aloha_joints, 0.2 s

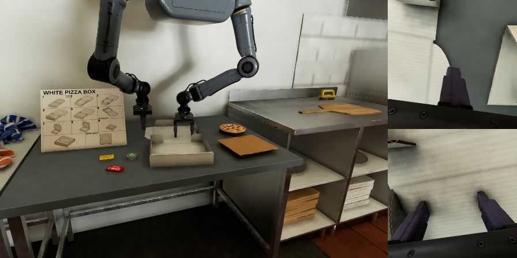R joints -15 15 -41 87 -4 -66 68, 211 -98 15, 0 0 -100, 37 93 0, 81. L joints -3 16 -35 89 -42 -72 55, 289 104 66, -1 -1 -100, 38 93 -1, 0. Torso joints 681. Base. Camera -891 493 461, 82 -49 -31, -50 -86 2
[-0.054, 0.282, -0.611, 1.545, -0.735, -1.261, 0.963, 0.00, -0.258, 0.264, -0.709, 1.526, -0.069, -1.160, 1.193, 0.86, 0.681, 0.000, 0.000, 0.000]

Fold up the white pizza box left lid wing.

[0.064, 0.261, -0.689, 1.374, -0.680, -1.174, 0.949, 0.00, -0.254, 0.260, -0.708, 1.506, -0.069, -1.141, 1.192, 0.86, 0.680, 0.000, 0.000, 0.000]
